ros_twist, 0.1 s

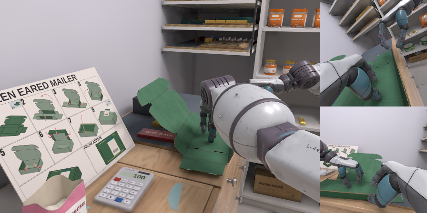R 524 -96 100, 33 51 -79, 94 -9 34, 26, tips 22 34 153, 30 81 155, 5 81 155. L 621 30 47, 12 -22 -97, -44 86 -25, 31, tips 23 -23 156, 30 -74 155, 6 -74 154. Base. Camera 404 890 422, 41 -86 -31, -90 -43 1

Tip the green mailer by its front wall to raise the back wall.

right_twist: {linear: {x: -0.066, y: -0.128, z: -0.028}, angular: {x: 0.29, y: 0.58, z: 0.30}}
right_gripper: {position: 0.023}
right_thumb: {thumb_x: -0.001, thumb_y: 0.025, thumb_z: -0.005}
right_index: {index_x: -0.005, index_y: -0.025, index_z: -0.005}
right_middle: {middle_x: 0.000, middle_y: -0.015, middle_z: -0.005}
left_twist: {linear: {x: -0.011, y: -0.002, z: -0.034}, angular: {x: 0.00, y: 0.00, z: 0.00}}
left_gripper: {position: 0.023}
left_thumb: {thumb_x: -0.008, thumb_y: -0.036, thumb_z: -0.002}
left_index: {index_x: 0.000, index_y: 0.000, index_z: 0.000}
left_middle: {middle_x: 0.000, middle_y: 0.000, middle_z: 0.000}
cmd_vel: {linear: {x: 0.000, y: 0.000}, angular: {z: 0.00}}
